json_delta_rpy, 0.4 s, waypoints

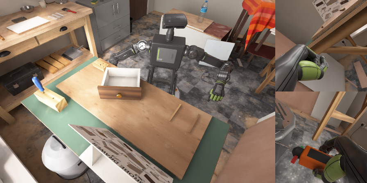R 202 -344 269, 10 35 -93, 72 62 31, 36, tips 15 21 124, 24 72 126, 6 72 125, -10 43 56, -22 42 51. L 499 359 766, 49 -12 -86, -83 23 -51, 0, tips 35 -65 102, 21 -42 64, 5 -40 64, -10 -37 59, -22 -38 54. Base. Camera 1245 -4 1594, -65 -14 -74, -22 97 1

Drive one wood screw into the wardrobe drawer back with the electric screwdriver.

{"right": {"position": {"x": 6.6, "y": 4.7, "z": -0.2}, "rotation": {"roll": -1.0, "pitch": 2.4, "yaw": 2.7}, "grip": 0.21, "thumb": {"thumb_x": 4.0, "thumb_y": 45.0, "thumb_z": -20.0}, "index": {"index_x": -2.0, "index_y": -23.0, "index_z": -7.0}, "middle": {"middle_x": -1.0, "middle_y": -23.0, "middle_z": -9.0}, "ring": {"ring_x": 0.3, "ring_y": -0.3, "ring_z": -0.1}, "little": {"little_x": 0.6, "little_y": -0.4, "little_z": 0.2}}, "left": {"position": {"x": -0.1, "y": -0.1, "z": 0.1}, "rotation": {"roll": 0.0, "pitch": 0.1, "yaw": 0.0}, "thumb": {"thumb_x": -0.5, "thumb_y": -0.3, "thumb_z": -0.2}, "index": {"index_x": 0.0, "index_y": 0.0, "index_z": -0.1}, "middle": {"middle_x": 0.0, "middle_y": 0.0, "middle_z": -0.1}, "ring": {"ring_x": 0.0, "ring_y": 0.1, "ring_z": -0.1}, "little": {"little_x": 0.2, "little_y": 0.0, "little_z": 0.0}}, "base": {"forward": -0.1, "left": 0.0, "turn_left": 0.0}}
